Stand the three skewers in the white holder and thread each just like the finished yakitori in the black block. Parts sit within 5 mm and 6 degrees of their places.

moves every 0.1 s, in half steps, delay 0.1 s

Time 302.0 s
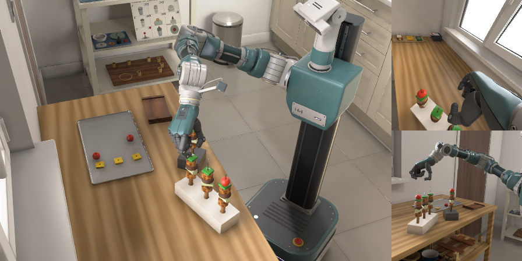C540 R504702474528593477446495416021t517522606i517572608m506544574r490541563l479538558e501675587

R442546584503494499500l500501501
R446550585503492499500r500499501
R446552585503492499500r500499501
R446552585503492499500e502540568
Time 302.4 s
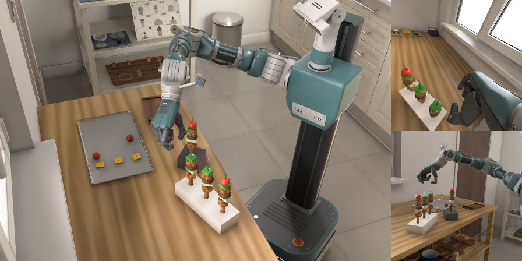C540 R491711491529593478448496415021t517522606i517572608m506544574r490541565l478539559e499684603

R446550585501492496500e506536563
R446548585501492498500
R444550587503490499500
R444550587503490499500
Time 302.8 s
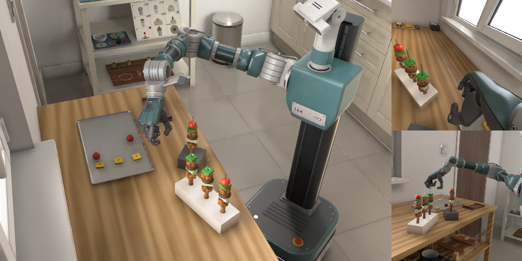C540 R479722509531593480453497412021t517522606i517572608m506544574r490540566l478539559e500692617

R446550585503492499500
R446550585503492499500
R446548585503492499500
R444550585501492498500
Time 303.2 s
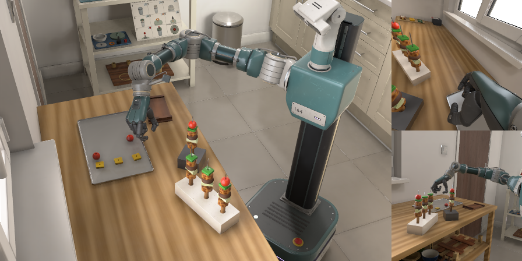C540 R466732527533593483458498409021t517522606i517572608m506544574r490540566l478539559e502699626

R446550585501492498500
R447550583503492499500e506506508
R451548578503490499500
R459544566
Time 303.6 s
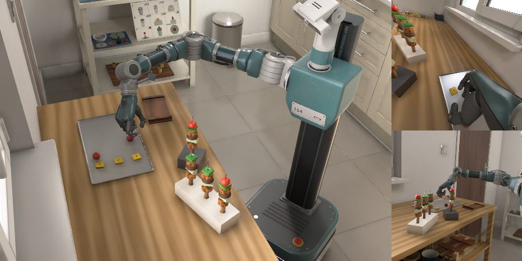C540 R454743544535593485463499407021t517522606i517572608m506544574r490540566l478539559e504702630

R470542551503494499500
R484532530
R494520513
R501508503
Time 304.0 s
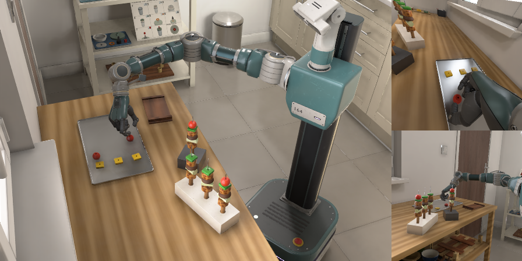C540 R447752555536593488467500406021t517522606i517572608m506544574r490540566l478539559e503704629

hold
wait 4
R503498499
hold
hold
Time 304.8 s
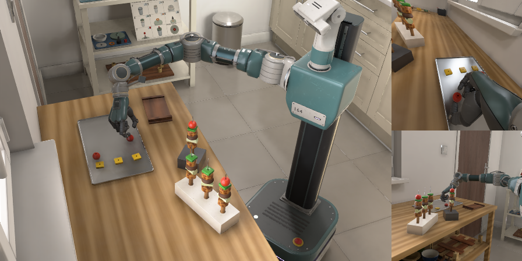C540 R447753556536593488467500406021t517522606i517572608m506544574r490540566l478539559e503704629

hold
R501500496
R499506491
R497514489
R497522491
R498524493
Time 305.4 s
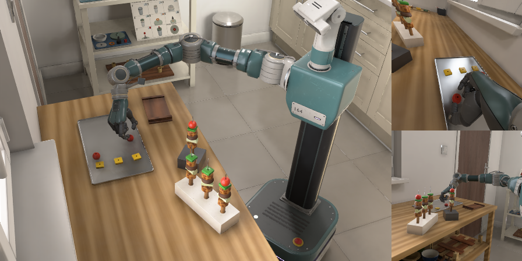C540 R446755554536593488467500406021t517522606i517572608m506544574r490540566l478539559e502704627

R501522496
R503514499
R504508501
hold
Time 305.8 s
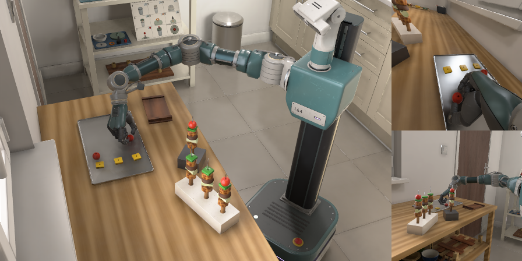C540 R445759553536593488467501406021t517522606i517572608m506544574r490540566l478539559e502705626

R504500501
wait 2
R502498501t500503500i500497500
R501498503t501505500i501495500
Ri501495500
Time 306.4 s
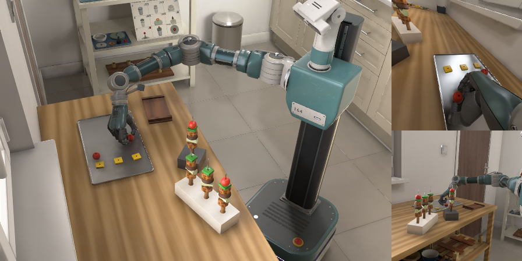C540 R445760553536593488467500406021t517522606i517571608m506544574r490540566l478539559e502705626

Ri501495500
Rt500502500i500495500
Rt499498499i500499499
Rt499500499i500499499m500500498r500500498l501500499
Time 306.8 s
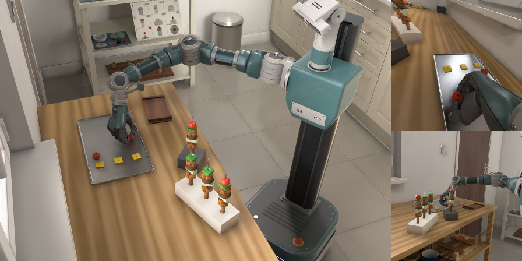C540 R445760553536593488467500406014t517526607i517565608m506544574r490540566l478539559e502705626

Rm500500497r500500497l501500497
Rt500503500i500497500m500500497
R504496501t501502500m500500497r500500497l500500497
R504490501t501502499i501497499m500500497l500501498
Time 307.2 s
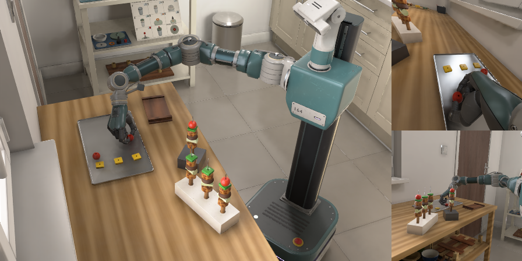C540 R445760553536593488467500406014t517526606i517565608m506544571r490540563l479539557e502705626

R503482499t501503499i501496498r500501498
R507468492m500500498r500501498l500501499
R515456482499500502500i500496499
R528448465r500501498l500500499
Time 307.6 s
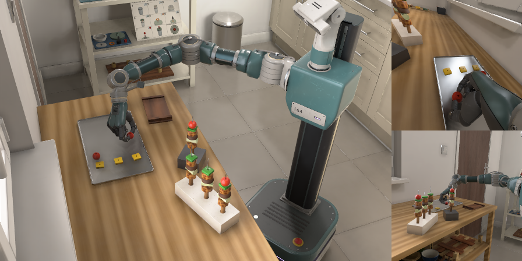C540 R446756552536593488467500406012t518527606i518565608m506544568r490541561l478540555e502705626

R540444450501498503500
R549442434503498505500e497480491
R554440425t499502499m500500499e497476489
R558442420501498504500
